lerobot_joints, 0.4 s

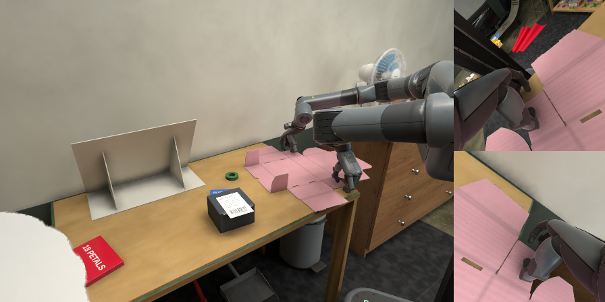R joints 31 68 -41 82 -132 66 -114, 575 -401 10, -12 10 -99, 72 -68 -16, 21, tips 17 21 108, 26 72 109, 6 44 75, -13 40 67. L joints 80 -1 -91 86 100 -89 -122, 310 -153 13, 12 -12 -99, 72 -68 17, 22, tips 17 -20 107, 26 -73 109, 6 -44 75, -13 -40 67. Torso joints 611. Base. Camera 291 859 592, 41 -82 -41, -90 -43 -3
{"right_j1.pos": 31.3, "right_j2.pos": 67.9, "right_j3.pos": -40.6, "right_j4.pos": 81.8, "right_j5.pos": -131.7, "right_j6.pos": 66.1, "right_j7.pos": -114.0, "right_grip.pos": 22, "right_thumb_x.pos": 17.5, "right_thumb_y.pos": 20.5, "right_thumb_z.pos": 107.8, "right_index_x.pos": 26.2, "right_index_y.pos": 71.9, "right_index_z.pos": 109.1, "right_middle_x.pos": 5.6, "right_middle_y.pos": 43.8, "right_middle_z.pos": 75.0, "right_ring_x.pos": -13.1, "right_ring_y.pos": 40.3, "right_ring_z.pos": 67.1, "left_j1.pos": 79.9, "left_j2.pos": -1.0, "left_j3.pos": -90.8, "left_j4.pos": 86.4, "left_j5.pos": 99.8, "left_j6.pos": -89.0, "left_j7.pos": -121.8, "left_grip.pos": 22, "left_thumb_x.pos": 17.3, "left_thumb_y.pos": -20.3, "left_thumb_z.pos": 107.2, "left_index_x.pos": 26.3, "left_index_y.pos": -72.9, "left_index_z.pos": 109.5, "left_middle_x.pos": 5.6, "left_middle_y.pos": -43.9, "left_middle_z.pos": 74.8, "left_ring_x.pos": -13.1, "left_ring_y.pos": -40.4, "left_ring_z.pos": 66.9, "t1.pos": 611.1, "forward.pos": 0.0, "left.pos": 0.0, "turn_left.pos": 0.0}

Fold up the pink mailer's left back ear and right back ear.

{"right_j1.pos": 30.3, "right_j2.pos": 68.6, "right_j3.pos": -41.0, "right_j4.pos": 85.0, "right_j5.pos": -132.5, "right_j6.pos": 66.7, "right_j7.pos": -111.3, "right_grip.pos": 22, "right_thumb_x.pos": 17.3, "right_thumb_y.pos": 20.3, "right_thumb_z.pos": 108.2, "right_index_x.pos": 26.4, "right_index_y.pos": 72.2, "right_index_z.pos": 109.1, "right_middle_x.pos": 5.6, "right_middle_y.pos": 43.8, "right_middle_z.pos": 75.1, "right_ring_x.pos": -13.0, "right_ring_y.pos": 40.6, "right_ring_z.pos": 66.4, "left_j1.pos": 80.0, "left_j2.pos": -3.1, "left_j3.pos": -90.2, "left_j4.pos": 81.8, "left_j5.pos": 99.8, "left_j6.pos": -89.9, "left_j7.pos": -124.2, "left_grip.pos": 23, "left_thumb_x.pos": 17.3, "left_thumb_y.pos": -20.3, "left_thumb_z.pos": 107.2, "left_index_x.pos": 26.4, "left_index_y.pos": -72.7, "left_index_z.pos": 109.7, "left_middle_x.pos": 5.6, "left_middle_y.pos": -43.9, "left_middle_z.pos": 74.9, "left_ring_x.pos": -13.1, "left_ring_y.pos": -40.4, "left_ring_z.pos": 67.0, "t1.pos": 611.0, "forward.pos": -0.1, "left.pos": 0.0, "turn_left.pos": 0.0}
